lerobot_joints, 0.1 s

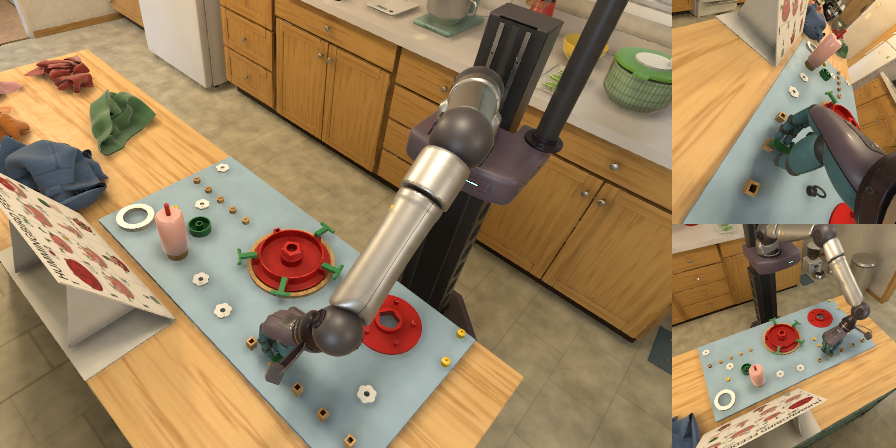R joints -19 75 -17 52 -21 66 117, 679 11 44, 0 0 -100, -5 -100 0, 18, tips 15 31 124, 24 63 126, 6 63 125, -10 40 66, -21 39 60. Torso joints 798. Base. Camera 987 322 843, -58 -41 -71, -64 76 9
{"j1.pos": -19.0, "j2.pos": 75.4, "j3.pos": -17.1, "j4.pos": 51.5, "j5.pos": -20.7, "j6.pos": 66.2, "j7.pos": 116.6, "grip.pos": 18, "thumb_x.pos": 15.2, "thumb_y.pos": 30.6, "thumb_z.pos": 124.3, "index_x.pos": 24.2, "index_y.pos": 62.9, "index_z.pos": 125.5, "middle_x.pos": 6.2, "middle_y.pos": 63.4, "middle_z.pos": 124.9, "ring_x.pos": -9.7, "ring_y.pos": 39.9, "ring_z.pos": 66.3, "little_x.pos": -21.5, "little_y.pos": 38.6, "little_z.pos": 59.7, "t1.pos": 797.5, "forward.pos": 0.0, "left.pos": 0.0, "turn_left.pos": 0.0}

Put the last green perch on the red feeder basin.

{"j1.pos": -19.0, "j2.pos": 75.3, "j3.pos": -17.1, "j4.pos": 51.6, "j5.pos": -20.7, "j6.pos": 66.2, "j7.pos": 116.6, "grip.pos": 11, "thumb_x.pos": 15.1, "thumb_y.pos": 34.4, "thumb_z.pos": 124.3, "index_x.pos": 24.2, "index_y.pos": 56.9, "index_z.pos": 125.6, "middle_x.pos": 6.3, "middle_y.pos": 59.5, "middle_z.pos": 124.9, "ring_x.pos": -9.9, "ring_y.pos": 40.7, "ring_z.pos": 65.6, "little_x.pos": -21.3, "little_y.pos": 38.6, "little_z.pos": 59.8, "t1.pos": 797.5, "forward.pos": 0.0, "left.pos": 0.0, "turn_left.pos": 0.0}
